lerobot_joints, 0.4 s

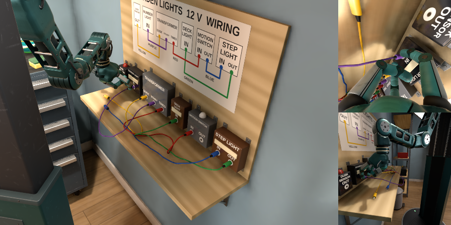R joints 4 19 83 0 -102 50, 541 -102 70, 37 -52 -77, 45 -63 64, 34, tips 0 29 106, 20 12 152, -20 12 152. Torso joints 832. Base. Camera -538 -442 690, 82 11 -56, 15 -99 3
{"j1.pos": 3.8, "j2.pos": 19.0, "j3.pos": 82.6, "j4.pos": 0.4, "j5.pos": -102.0, "j6.pos": 50.5, "grip.pos": 23, "thumb_x.pos": 0.0, "thumb_y.pos": 29.4, "thumb_z.pos": 106.4, "index_x.pos": 20.4, "index_y.pos": 11.8, "index_z.pos": 152.1, "middle_x.pos": -20.4, "middle_y.pos": 11.8, "middle_z.pos": 152.1, "t1.pos": 831.5, "forward.pos": 0.0, "left.pos": 0.0, "turn_left.pos": 0.0}

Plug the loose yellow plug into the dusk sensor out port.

{"j1.pos": 5.0, "j2.pos": 13.1, "j3.pos": 95.0, "j4.pos": 0.3, "j5.pos": -108.6, "j6.pos": 25.5, "grip.pos": 23, "thumb_x.pos": 0.0, "thumb_y.pos": 29.3, "thumb_z.pos": 106.4, "index_x.pos": 20.6, "index_y.pos": 11.3, "index_z.pos": 152.2, "middle_x.pos": -20.1, "middle_y.pos": 12.0, "middle_z.pos": 151.7, "t1.pos": 831.5, "forward.pos": 0.2, "left.pos": 0.0, "turn_left.pos": 0.0}
